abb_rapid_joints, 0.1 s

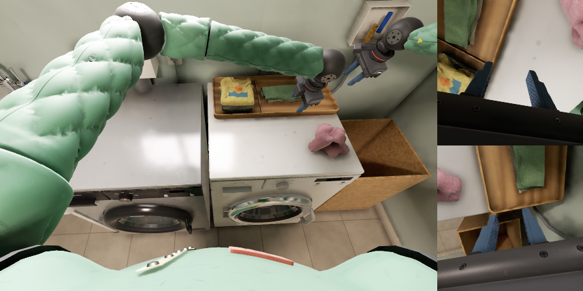R joints 103 68 -120 97 -86 53 -74, 806 -519 191, 26 17 -95, 95 15 29, 38. L joints 85 -2 -102 89 68 -82 17, 700 -301 162, 29 5 -96, -94 -20 -29, 54. Torso joints 825. Base. Head 0 56. Camera 136 -9 722, 55 1 -83, 0 -100 -1
T_ROB_R: MoveAbsJ [102.6,67.8,-120.1,96.8,-85.5,52.9,-73.8], vmax, fine, tool0;
T_ROB_R: g_MoveTo 38.1;
T_ROB_L: MoveAbsJ [85.1,-2.1,-101.6,88.6,68.0,-82.0,16.8], vmax, fine, tool0;
T_ROB_L: g_MoveTo 54.1;
Set_torso [825.4];
Set_base [0.0,0.0,0.0];
Set_head [0.1,56.0];

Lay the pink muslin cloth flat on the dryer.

T_ROB_R: MoveAbsJ [102.7,67.8,-118.9,94.2,-80.5,56.9,-79.2], vmax, fine, tool0;
T_ROB_L: MoveAbsJ [83.5,-3.5,-100.2,88.0,70.1,-82.7,17.9], vmax, fine, tool0;
T_ROB_L: g_MoveTo 57.1;
